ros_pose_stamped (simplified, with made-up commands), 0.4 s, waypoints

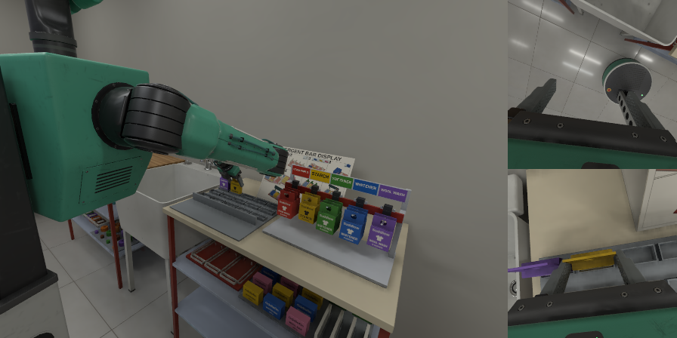R 744 -92 74, 56 -13 -82, -23 -97 -1, 70. L 401 503 375, 0 0 -100, 0 -100 0, 110. Base. Camera -276 -592 481, 89 35 -28, 38 -92 6
right_pose: {position: {x: 0.7437, y: -0.0920, z: 0.0736}, orientation: {x: 0.947, y: -0.114, z: 0.298, w: 0.032}}
right_gripper: {position: 0.0704}
left_pose: {position: {x: 0.4007, y: 0.5026, z: 0.3750}, orientation: {x: 1.000, y: 0.000, z: -0.001, w: 0.002}}
left_gripper: {position: 0.1100}
base: {forward: 0.0000, left: 0.0000, turn_left: 0.000}

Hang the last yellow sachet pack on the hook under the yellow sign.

right_pose: {position: {x: 0.7440, y: -0.0922, z: 0.0728}, orientation: {x: 0.947, y: -0.113, z: 0.299, w: 0.032}}
right_gripper: {position: 0.0674}
left_pose: {position: {x: 0.4006, y: 0.5025, z: 0.3750}, orientation: {x: 1.000, y: 0.000, z: -0.001, w: 0.002}}
base: {forward: -0.0001, left: 0.0000, turn_left: 0.000}
